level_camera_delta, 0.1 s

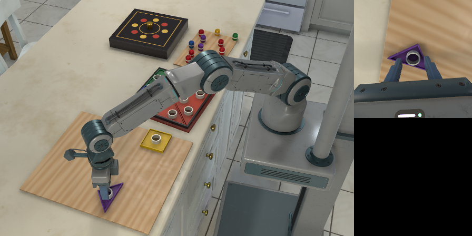R -212 1048 785, -1 100 -1, -3 1 100, 47. Base. Camera 1096, 0 69 72, 100 0 0

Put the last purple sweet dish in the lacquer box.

R500503500 B500500500
